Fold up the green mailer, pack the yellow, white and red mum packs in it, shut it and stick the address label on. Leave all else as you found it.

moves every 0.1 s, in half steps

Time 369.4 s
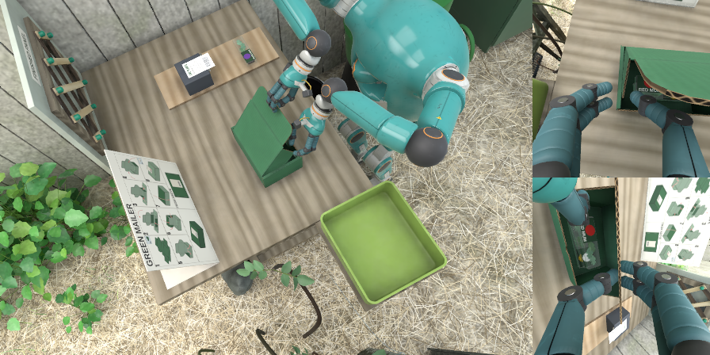C566 R480753420442574466436433463000t500491643i512504645m488504645e483697506 L497774394452584473450499587024t500521646i512480647m488480647e573712356

L543478409521502495500t500504500i500497500m500496500
L516490392526504498500t500511500i500489500m500489500e604528452
L475500403530508496500t500518500i500482500m500482500
L434508421529514494500t500520500i500480500m500480500
L404514435532518495500
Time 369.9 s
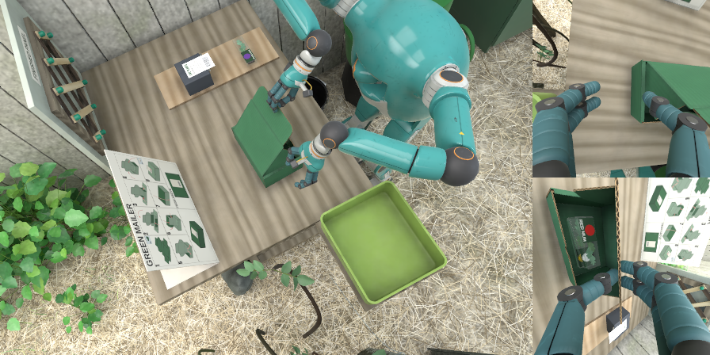C566 R480753420442574466436433463000t500491643i512504645m488504645e483697506 L491773370455589500456478587061t500540646i512462647m488462647e591719346

R498502500 L393518459532522497500
L394518481530524500500
L397516515527528506500
L400516545526530510500i500499500
L403514567524532515500
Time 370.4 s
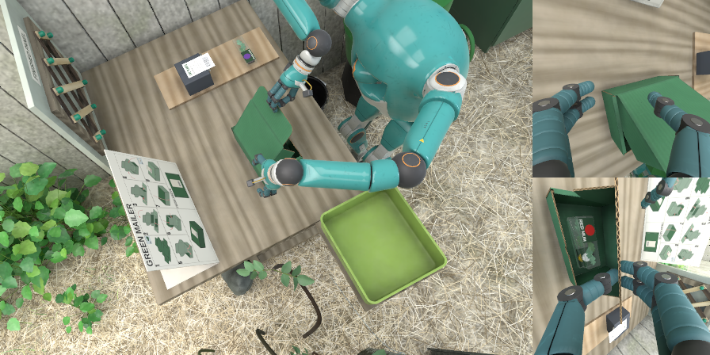C566 R480753420442574466436433463000t500491643i512504645m488504645e483697506 L463777374457583537480452585071t500545646i512457647m488457647e566733351

L406514577524534515500
L417520583522530513500
Rt500527484i500477486 L433528591520524509500
L454540602514516502500
L477548604508510497500
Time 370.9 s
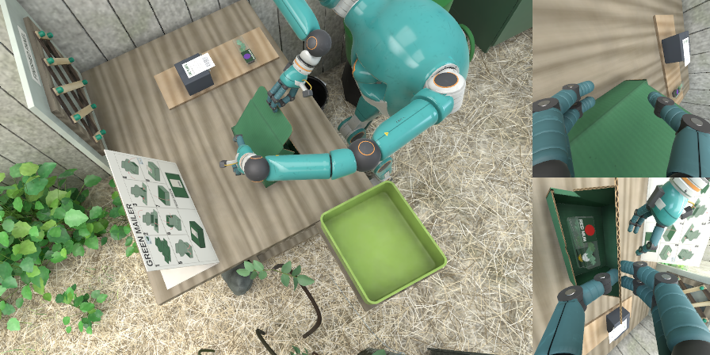C566 R480753420442574466436433463000t500491643i512504645m488504645e483697506 L446784397462571559503437577071t500545646i512457647m488457647e543746370

L492534568503504495500
L498512525
hold
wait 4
L500500498
hold
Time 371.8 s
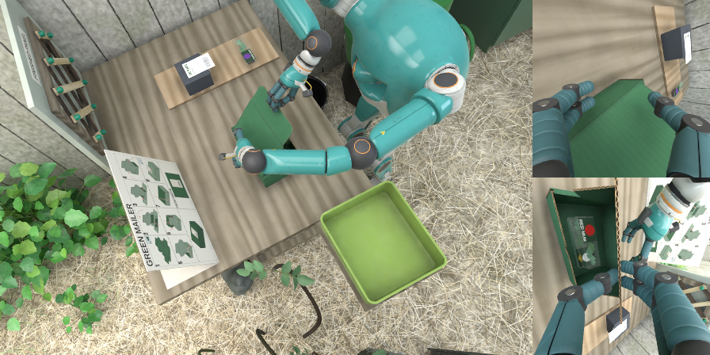C566 R480753420442574466436433463000t500491643i512504645m488504645e483697506 L445788406465571561503435576071t500545646i512457647m488457647e541749372

hold
hold
R502504502494500511500 L510502511498504502500e510492486
R505506505489502520500 L519504519499506504500
R505508505487502522500 L519504517499506504500
R500510502489500522500e508494487 L514502510499504504500
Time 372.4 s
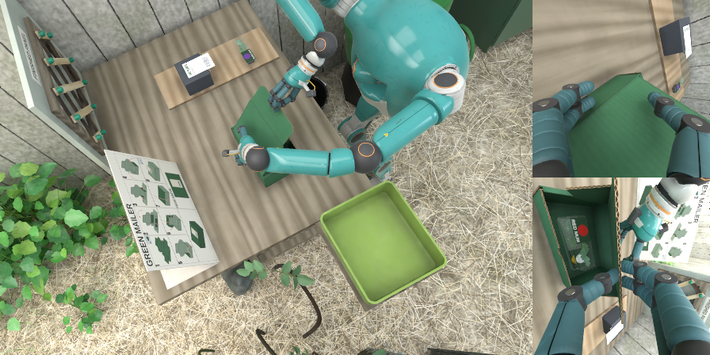C566 R481754420434565462444424469000t500491643i512504645m488504645e484697505 L448788408465571562507436577071t500545646i512457647m488457647e543748368

R496518501491500520500
R496524499490500516500 L502500502500502500500
R496530499493500509500
R496534499499500504500
R496540499t500526484i500478488
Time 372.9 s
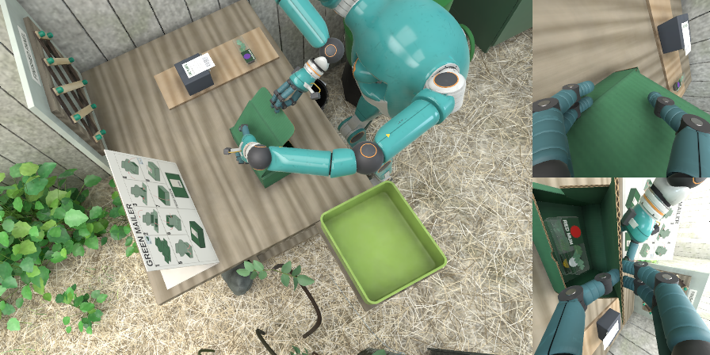C566 R482757421426552458454415475000t500492643i512505645m488505645e485697501 L449788409465570561509437577073t500545646i512457647m488453647e544748368

R494544499 L502506502m500504500
R494544499 Lm500506500
R492542497 Lm500507500
R489530496 Lm500508500
hold
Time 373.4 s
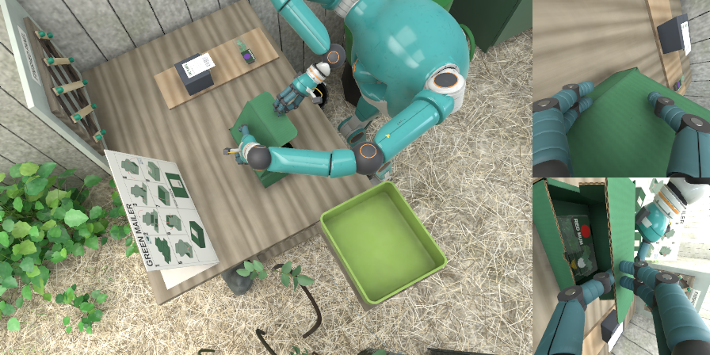C566 R483764422426552458455414475000t500489645i512505645m488504645e483700497 L448788409464570561510438577073t500545646i512457647m488453647e544748368

Rt500530481 Lm500508500
hold
R492518497t500528483i500480490m500480490 Lm500509499
R500528502505502493500t500522488i500484493m500485493 L505506503500502498500m500509499
R509540507508502489500t500518491i500488495m500488495 L507506503498504500500m500510499
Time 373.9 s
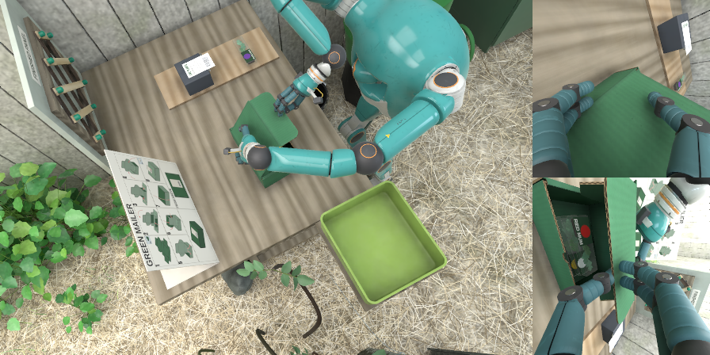C566 R484765422426552458455414475000t500488645i512505645m488505645e484700496 L449788409465571561511438578072t500545646i512457647m488455646e544748367

R511548508510500484500t500516492i500490496m500490496e495512491 L505506503498504500500
R509554507512500482500t500515493i500491497m500492497 L505508503500504500500
R500558502512500482500t500515493i500493498m500493498 L505508503500504502500
R489562496513502480500t500516493m500494499 L505510503498506502500m500509500
R476560487513502480500t500517493i500497500m500498500 L507510505498506500500
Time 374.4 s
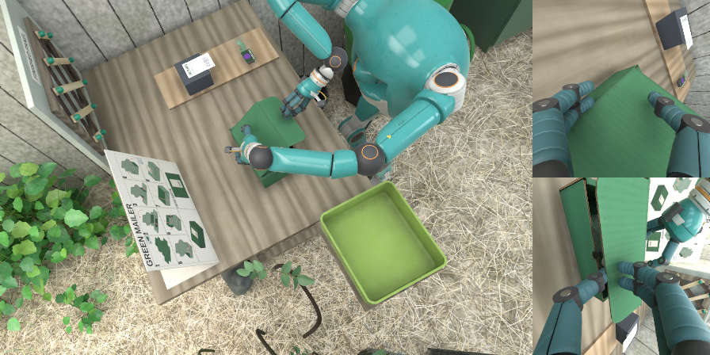C566 R488776425432563461445422470009t500477649i512503642m488502642e482704494 L449789409464570561518441579072t500545646i512457647m488455646e545748367

R467558485512500482500t500515495i500504503m500504503 L507510505500504498500
R472540486t500516495i500508505m500508505 L509512505501504496500
R482518490503502495500t500518494i500503502m500503502 Lm500509500
Rt500502500i500507503m500507503 L505502503502498498500
Ri500508503m500508503 Lm500504500
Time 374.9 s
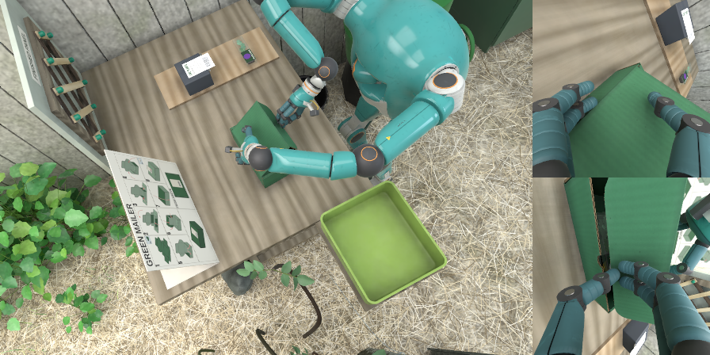C566 R484784423437569465440428466000t500490644i512505644m488505644e479709493 L450790409465571561521442579069t500545646i512457647m488460646e545749366

Ri500509504m500509504 L503502504m500503500
R496500499i500508503m500508503
Rm500507502 Lm500502500
Ri500505502m500506502
Lm500501500
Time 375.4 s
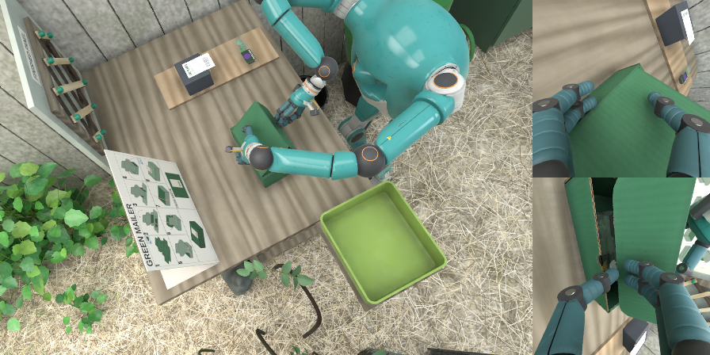C566 R484784423437569465440428466007t500488645i512512647m488512647e479709494 L450790409465571561520442579070t500545646i512457647m488459646e545749366

Lm500501500
Rm500503501 Lm500500501
Lm500499500
R491508495500500498500i500502501m500502501 L503506504500504500500
R482518490502500498500i500501500 L505508503499508504500
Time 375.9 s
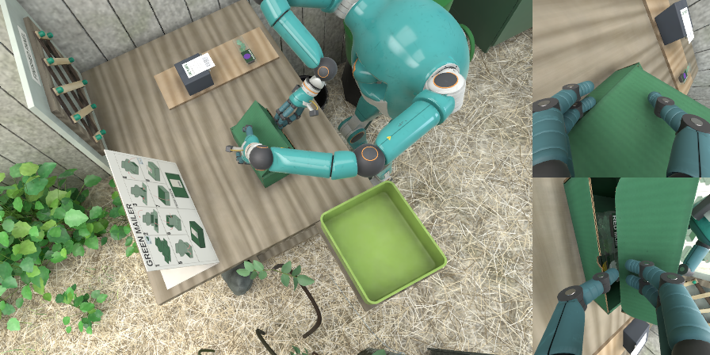C566 R483784422438570465439428466008t500488645i512513648m488513648e478709494 L450790410465571562522442579071t500545646i512457647m488457647e545749366

R482526490502498498500m500501500 L507508503495510509500
R489526494m500501500 L508506503494514511500m500501500
R493518497i500499500m500501500 L507508505494516511500m500500501
Rm500501500 L505512507492518513500m500500501
R498500498m500501500 L505514507490518514500m500499500
